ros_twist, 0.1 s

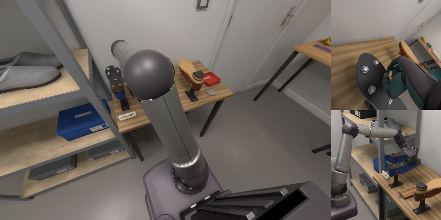R 605 -10 170, 0 0 -100, 41 -91 0, 5, tips 18 32 107, 18 61 109, 7 45 63, -10 43 56, -22 41 51. Base. Camera 11 124 626, 56 -25 -79, -40 -91 0

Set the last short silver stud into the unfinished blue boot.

twist: {linear: {x: 0.000, y: 0.000, z: 0.000}, angular: {x: 0.03, y: 0.00, z: 1.76}}
gripper: {position: 0.012}
thumb: {thumb_x: -0.004, thumb_y: -0.022, thumb_z: 0.001}
index: {index_x: -0.006, index_y: 0.026, index_z: -0.003}
middle: {middle_x: 0.000, middle_y: -0.005, middle_z: 0.010}
ring: {ring_x: 0.001, ring_y: -0.006, ring_z: 0.011}
little: {little_x: 0.000, little_y: 0.000, little_z: 0.000}
cmd_vel: {linear: {x: 0.000, y: 0.000}, angular: {z: 0.00}}
